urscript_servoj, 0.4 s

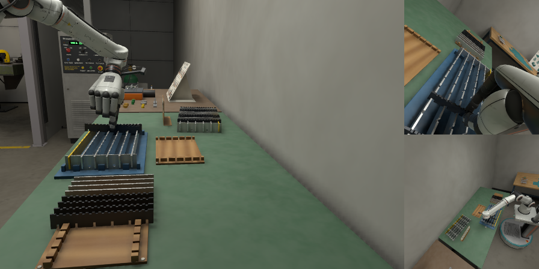R joints -39 44 73 -64 124 103, 540 263 78, -8 -7 -99, -27 -96 9, 0, tips 22 56 175, 23 76 178, 9 64 89, -15 61 80, -31 60 73. Torso joints 524. Base. Camera 482 -863 344, 33 91 -26, 94 -34 2
servoj([-0.6757, 0.7728, 1.2680, -1.1201, 2.1641, 1.8042])
rq_move(255)
set_thumb([0.022, 0.056, 0.175])
set_index([0.023, 0.076, 0.178])
set_middle([0.009, 0.064, 0.089])
set_ring([-0.015, 0.061, 0.080])
set_little([-0.031, 0.060, 0.073])
set_torso([0.524])
set_base([0.000, 0.000, 0.0000])

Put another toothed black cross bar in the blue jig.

servoj([-0.6792, 0.7689, 1.2931, -1.1015, 2.1072, 1.8671])
rq_move(254)
set_thumb([0.024, 0.069, 0.171])
set_index([0.025, 0.062, 0.173])
set_ring([-0.015, 0.061, 0.079])
set_little([-0.030, 0.059, 0.073])
set_base([0.000, 0.000, -0.0001])
